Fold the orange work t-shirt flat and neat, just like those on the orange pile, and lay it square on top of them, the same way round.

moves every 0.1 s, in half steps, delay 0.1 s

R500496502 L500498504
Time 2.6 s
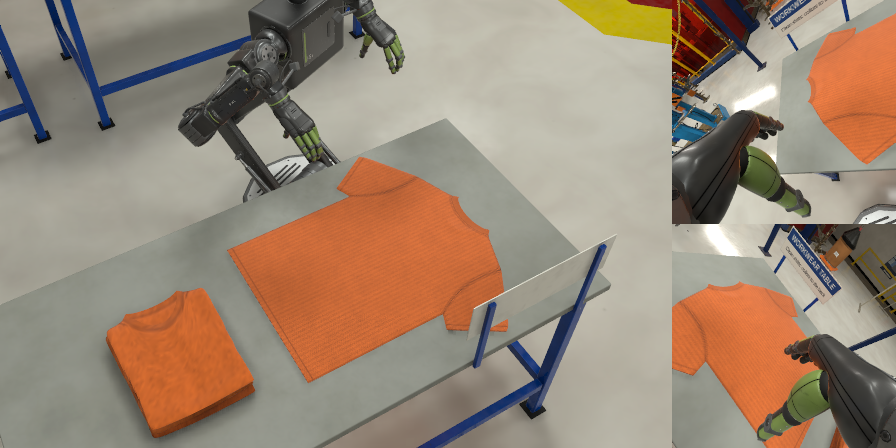C550 R476860622499600501580501440096t515488623i521606624m504606625r487607622l472604602e401862643 L530850699500600500420500559096t515512623i521394624m504394625r487393622l472396602e563807770

B500497496
B500488487
B501477474
R494502496 B501467461
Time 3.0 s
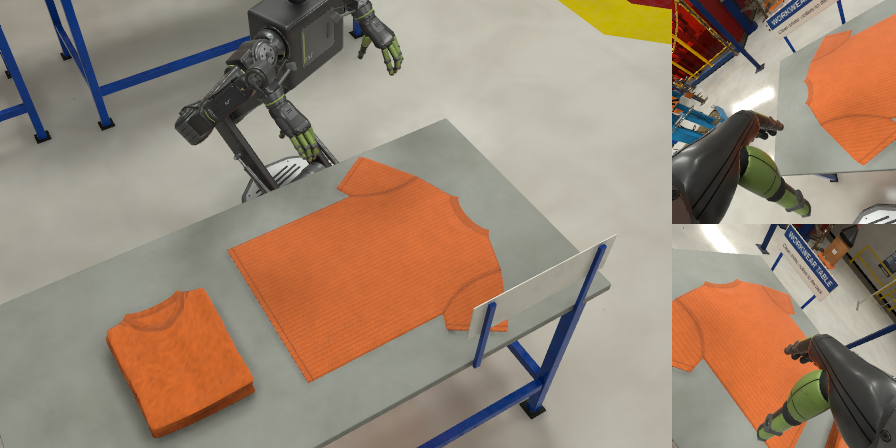C550 R471859620499600500578501438096t515488623i521606624m504606625r487607622l472604602e398862642 L528850696499600499421500561096t515512623i521394624m504394625r487393622l472396602e561807767

B500459452
B500452446
B500449441
B500450441
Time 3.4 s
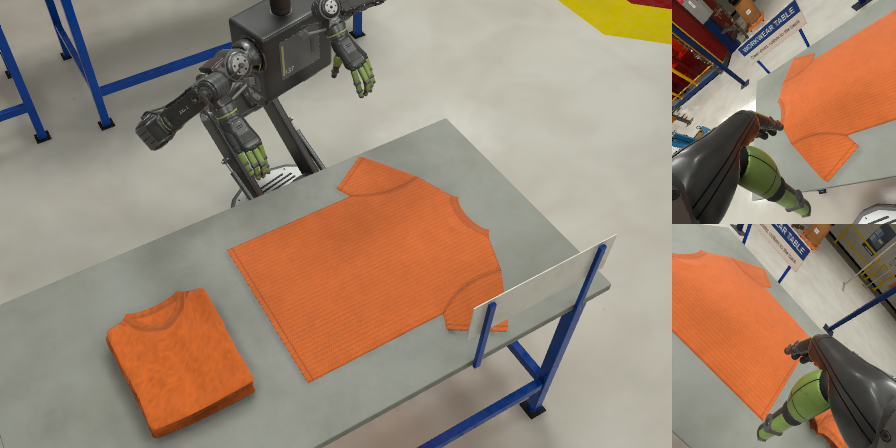C550 R431860602499600501566501425096t515488623i521606624m504606625r487607622l472604602e362862638 L500850667500600500433500575096t515512623i521394624m504394625r487393622l472396602e546807730

B500452444
B500455449
B500462456
B500472467
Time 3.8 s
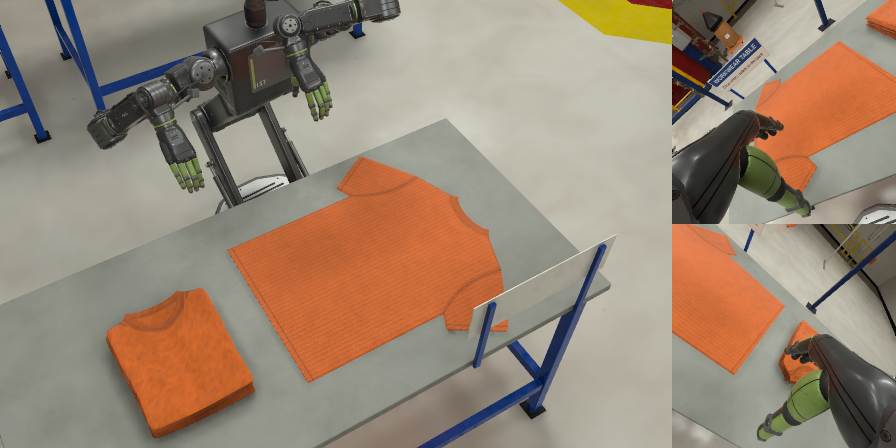C550 R397860595500600501555501416096t515488623i521606624m504606625r487607622l472604602e338862640 L475850649500600500445500583096t515512623i521394624m504394625r487393622l472396602e532807708

B501483480
hold
hold
hold
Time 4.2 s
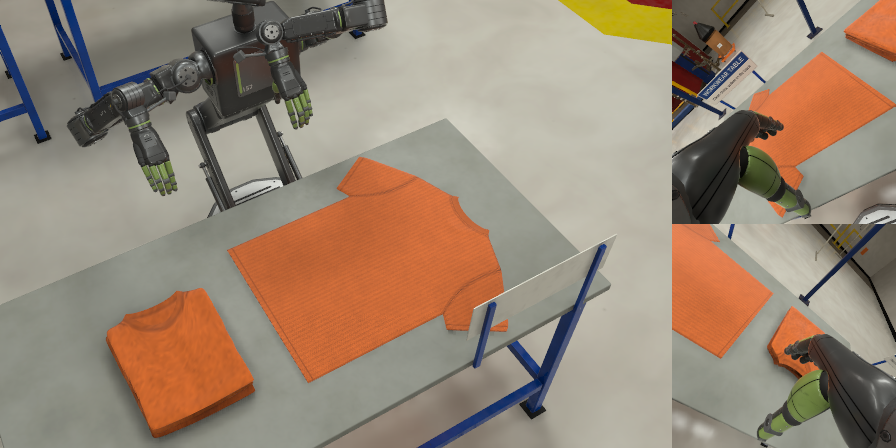C550 R385860594500600501550501414096t515488623i521606624m504606625r487607622l472604602e325861642 L466850644500600500449500586096t515512623i521394624m504394625r487393622l472396602e524807697

hold
hold
hold
hold
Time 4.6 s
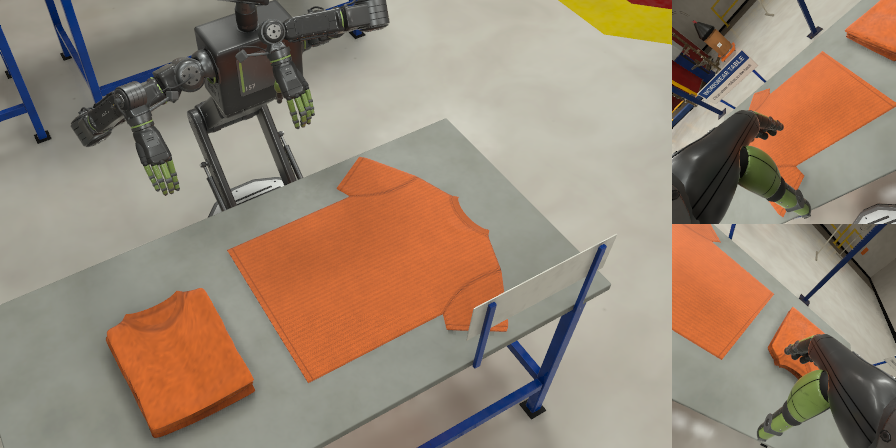C550 R386860593500600501550501414096t515488623i521606624m504606625r487607622l472604602e325862642 L466850643500600500449500586096t515512623i521394624m504394625r487393622l472396602e523807697

L504498504
hold
hold
R504498500t500501500r500498500l500498501 L504500504t500499500i500501500r500503500l500502501
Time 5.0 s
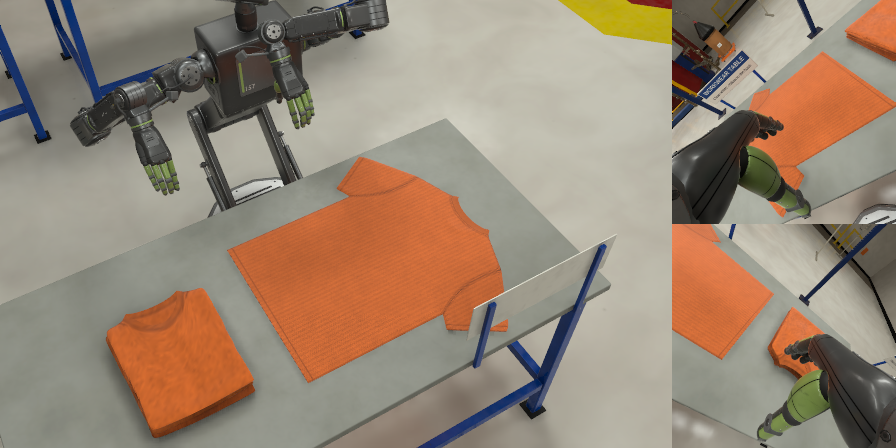C550 R386860594500600501551501414096t515488623i521606624m504606625r487607622l472604602e325862642 L466850644500600500449500586096t515512623i521394624m504394625r487393622l472396602e524807697

R508500499500498500500t500508502i500496501m500498500r500495500l500497502 L509502507t500491502i500504501m500503500r500505500l500503502
R516502499500496500500t500504501m500495500 L519504513t500496501m500505500
R524504498500494500500t500505501i500494501m500495500r500495500 L529506516500502500500t500487502i500508502m500503500r500505500l500504502
R530506496500492500500m500495500l500497502e498482498 L538512521t500478502i500513502m500505500
